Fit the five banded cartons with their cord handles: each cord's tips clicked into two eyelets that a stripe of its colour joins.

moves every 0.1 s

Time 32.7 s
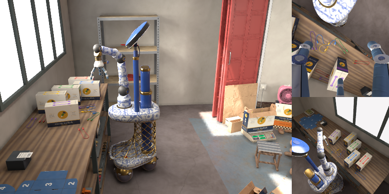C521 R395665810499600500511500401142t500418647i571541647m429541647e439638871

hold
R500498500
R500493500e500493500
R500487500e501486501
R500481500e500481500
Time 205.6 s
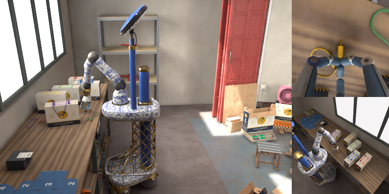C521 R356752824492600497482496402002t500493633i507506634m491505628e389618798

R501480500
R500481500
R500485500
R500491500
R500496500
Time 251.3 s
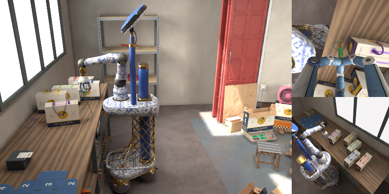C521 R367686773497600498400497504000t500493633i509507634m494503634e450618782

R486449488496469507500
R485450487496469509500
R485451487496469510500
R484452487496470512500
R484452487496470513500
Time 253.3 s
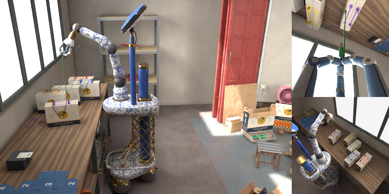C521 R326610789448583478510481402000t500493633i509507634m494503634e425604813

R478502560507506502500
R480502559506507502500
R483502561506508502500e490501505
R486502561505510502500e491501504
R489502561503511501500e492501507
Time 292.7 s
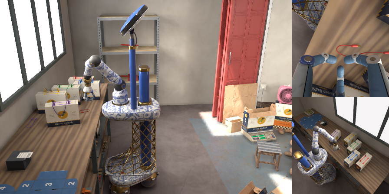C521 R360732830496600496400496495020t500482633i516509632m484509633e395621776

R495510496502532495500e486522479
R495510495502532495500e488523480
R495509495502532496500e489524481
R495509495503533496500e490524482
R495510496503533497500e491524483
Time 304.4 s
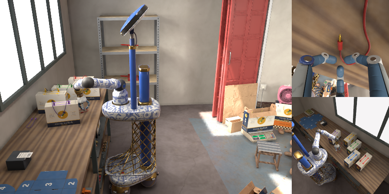C521 R352752823518597514485489598021t500482632i516509632m485509633e383661751

R498516499502498498500
R500510500
R500505500
R500502500
Ri500500501
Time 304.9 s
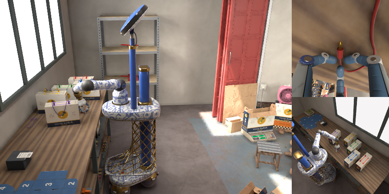C521 R352757823519597516483488598020t500482632i516509632m485509633e382666750

R500501500
Rt500500501i500499501
Rt500503501i499499501m502499500
R500501499t500504501i497498501m504498500
Rt500504500i496497500
R500501499t500504500m504498500
Rt500504500i496497500m504498500
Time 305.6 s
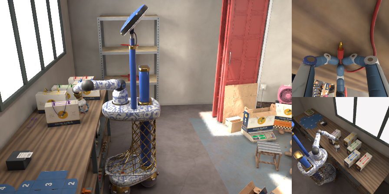C521 R352758822519597516483488598010t500487632i511507632m489507633e382666750

Rm504497500
Rt500504501i497498501m504497500
Rt500504500i496498500m504497500
Rt500505500i496498500m500500499
Rt500501499i495497499m500500499
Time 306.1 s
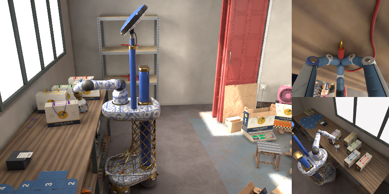C521 R352757822519597516483487598004t500491634i508506634m490506633e382665750

Rt500501499i499499499m502499499
Rt500503498i496497497m505497498
Rt500505496i494496495m507496496
R500497500t500507496i492495494m509495494
R500494500
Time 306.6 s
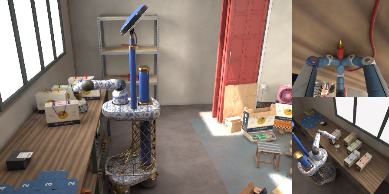C521 R352757822519597516483488598000t500492633i507505633m494504631e382665750

R500492501t500505497i494495495m504497497
R500491500t500503498i496496497m502498499
R500486500m501499499
R500481500i496497497
R500480500e505491499
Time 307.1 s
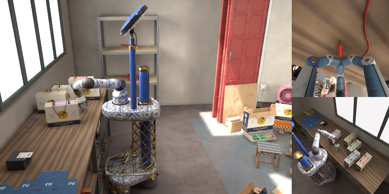C521 R352749822519597516483487598001t500492633i508505633m494504631e384661750

R500481500e505494498
R500485500
R501490501
R500495500
hold
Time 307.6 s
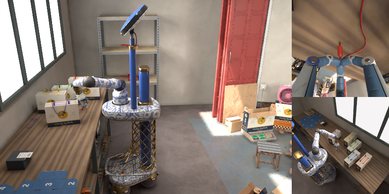C521 R352743822519597516483487598001t500492633i508506633m494504631e386658750

R500500500
hold
hold
hold
hold
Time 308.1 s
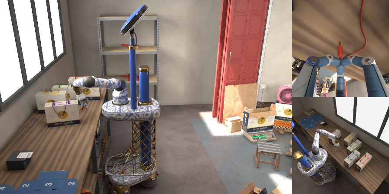C521 R352743822519597516483487598001t500492633i508506633m494504631e385658750

R499496500499499500500
R498491500499497500500
R498484501498495500500
R497478501498492500500
R495470502497489500500e506482504
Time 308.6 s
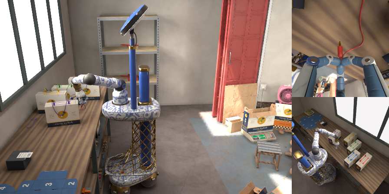C521 R350735822518597515473490596001t500492633i508506633m494504631e387653751

R493462502496487500500e507478507
R492454502495485500500m502499499e509471511
R490448502495483501500t500504497i495496496m503498498e511468514
R489442502495480502500m504498498e514466516
R488438503496477503500t500505497i494495495m504497497e516465518
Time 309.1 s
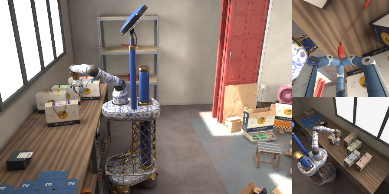C521 R345707823511599511443497582000t500492633i508505633m494504631e393637757

R486437503496475504500i493495495m505497497e518465520
R485437503497475506500t500506496i492494494m505497496e518467522
R484437504498474508500e520470522
R483437503500473509500
R482438503501472511500
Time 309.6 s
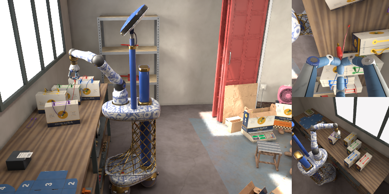C521 R335672825493599509412489546000t500492633i507505633m494504631e403619769

R482439504503472512500e520477524
R481439504505472513500e517481523
R480439503506472514500e515483525
R480439504508472514500e513485525
R481440505510473514500e509488525
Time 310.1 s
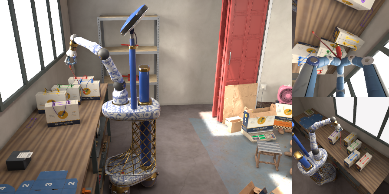C521 R324638827465593509407465493000t500492633i507505633m494504631e413609783

R483445508511476513500e505491523
R486451514511479511500e501494522
R491458521511484509500e499496520
R496466527511488508500e498497518
R501474534510492506500e499498516
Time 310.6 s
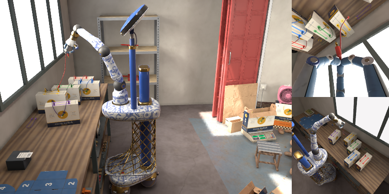C521 R319615838447583514421457456000t500492633i507505633m494504631e413606794

R505482541509496504500e499498515
R510490548508500503500e500498514
R515497554508503501500e500499512
R518501558507506500500e498500512
R519503559506507500500i493495495e496500513
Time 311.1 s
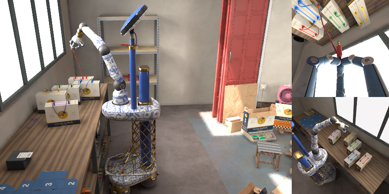C521 R327611867446579527420461453000t500492633i507505633m494504631e412605803

R518504557506507500500i492494494
R517504553506507500500
R515504546506506500500
R512503538505505500500
R510502531503505500500
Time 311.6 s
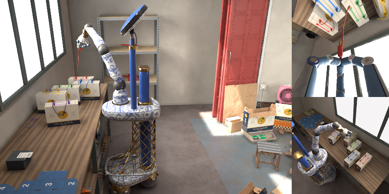C521 R336613893449577540416466458000t500492633i507505633m494504631e409606810

R508502525503504500500i493495495m504497497
R505501517t500504498i496496497m502499499
R503500509502501500500t500503498i496497497m501499499
R501500505
hold
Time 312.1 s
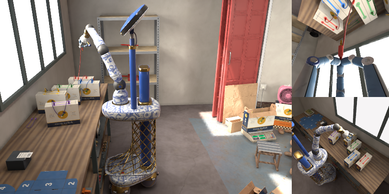C521 R338614900451575544414467460000t500492633i507506633m494504632e408606813

hold
hold
hold
hold
B500495500
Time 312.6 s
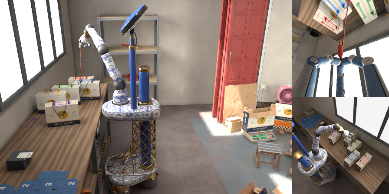C521 R338614900451575544414467460000t500492633i507506633m494504632e408606813

B500487500
B500477500
B500468500
B500461500
B499456499
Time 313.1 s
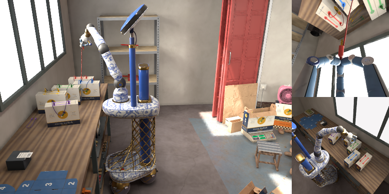C521 R337614916451575544414467460000t500492633i507506633m494504632e407606827

B499453499
B500452500
R500500500 B500453500
B499457499
B499462499
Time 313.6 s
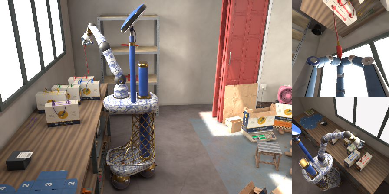C521 R336614942451575544414467460000t500492633i507506633m494504632e406606852

B500469500
B500478500
B500488500
hold
hold
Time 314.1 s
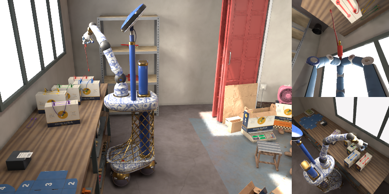C521 R336614950451575544414467460000t500492633i507506633m494504632e405606863

hold
hold
hold
hold
hold
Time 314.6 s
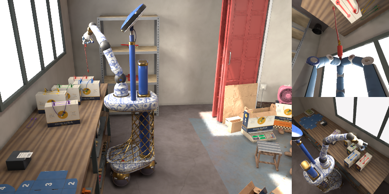C521 R336614950451575544414467460000t500492633i507506633m494504632e405606863

hold
hold
hold
hold
hold
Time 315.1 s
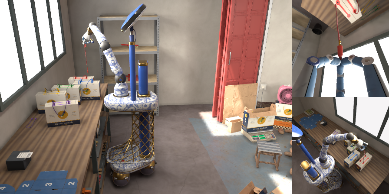C521 R336614950451575544414467460000t500492633i507506633m494504632e405606863

hold
hold
hold
hold
hold
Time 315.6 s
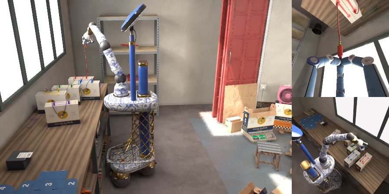C521 R336614950451575544414467460000t500492633i507506633m494504632e405606863

hold
hold
hold
hold
hold
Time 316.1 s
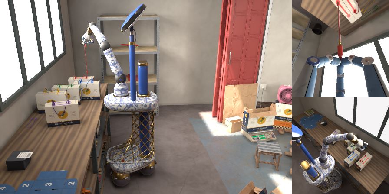C521 R336614950451575544414467460000t500492633i507506633m494504632e405606863

hold
hold
hold
hold
hold
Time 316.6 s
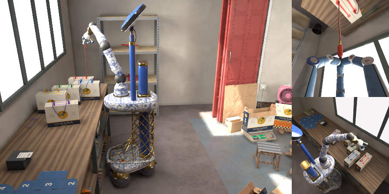C521 R336614950451575544414467460000t500492633i507506633m494504632e405606863

hold
hold
hold
hold
hold
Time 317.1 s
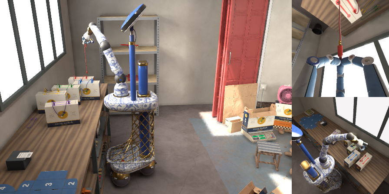C521 R336614950451575544414467460000t500492633i507506633m494504632e405606863

hold
hold
hold
hold
R498502500
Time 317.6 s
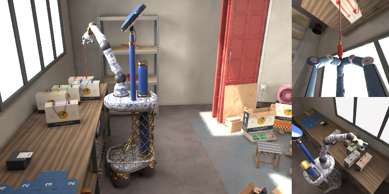C521 R336614950451575544414467460000t500492633i507506633m494504632e405606863

R495505500499500500500
R491510500
R488514500498501501500
R484519499497501501500
R480523500497501501500
